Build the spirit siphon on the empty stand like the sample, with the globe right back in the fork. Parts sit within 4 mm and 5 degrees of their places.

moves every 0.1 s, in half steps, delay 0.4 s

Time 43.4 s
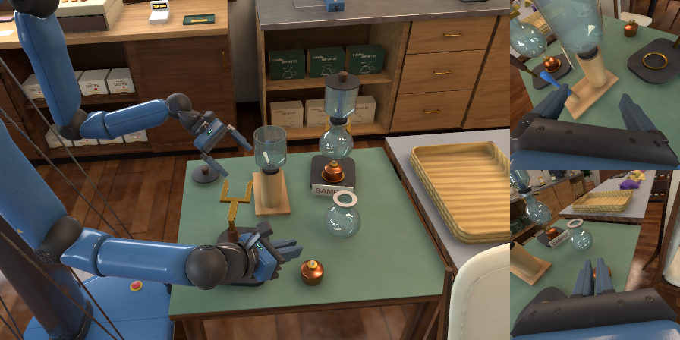C539 R515674391575542551556500417018e394649383 L481676474570560463434536434094e361652496

R497524495
hold
hold
hold
R522512516
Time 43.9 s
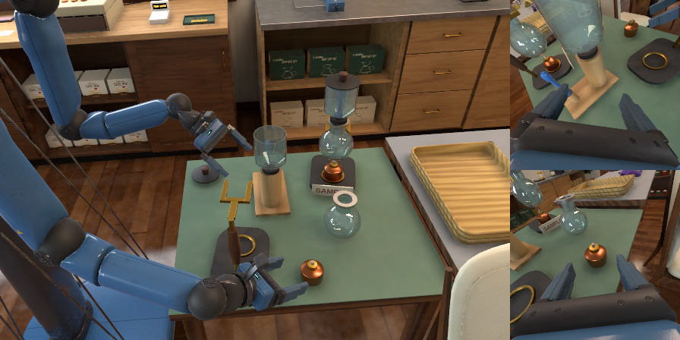C539 R513692387575542552557500418077e395649381 L481676474570560463434536434094e361652496

R543524530
R552528534498498500500
R550528533
R541522528500500500500
R527516521
R512506510
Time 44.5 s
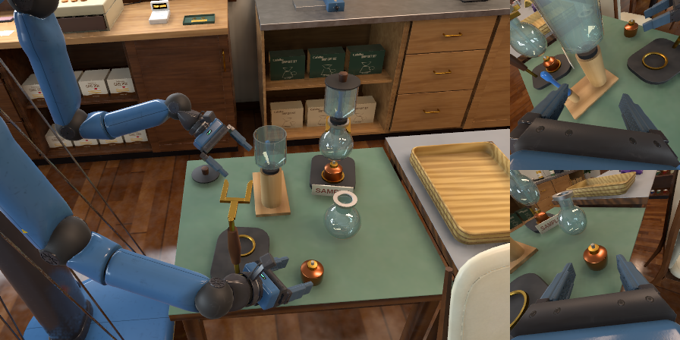C539 R518695391575542552557500418077e400647381 L481676474571560463434537434094e361652496

R502500502
hold
hold
R500500500500500500460
R500500500500500500460
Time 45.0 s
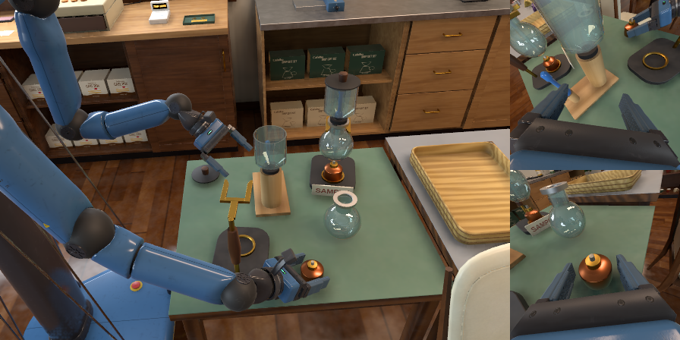C539 R527700397574542552557500418077e412643381 L481676474570560463434536434094e361652496

R500498500500500500460
hold
R500500500500500500460
R500500500500500500490
R500500500500500500490
R500500500500500500490
